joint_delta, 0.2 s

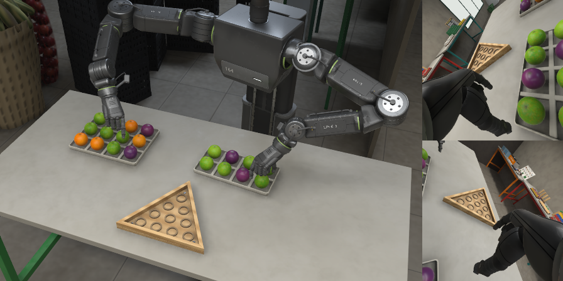R joints 106 64 -116 100 115 -44 -34, 520 -248 214, 0 0 -100, 53 85 0, 48, tips 13 -2 104, 12 81 105, 5 36 62, -8 34 56, -18 33 50. L joints 38 83 -75 144 32 -44 43, 331 208 104, 0 0 -100, -82 58 0, 47, tips 13 2 104, 13 -80 105, 5 -36 62, -9 -34 56, -18 -32 50. Torso joints 782. Base. Camera 1379 689 1191, -64 -42 -64, -56 83 1

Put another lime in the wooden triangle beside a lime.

R426535521460558483329501t500500501i500499500m500501501r500499500l500500500 L497343492495454385504501t500500501i500500500m500499500r500500500l500500500 B500500500
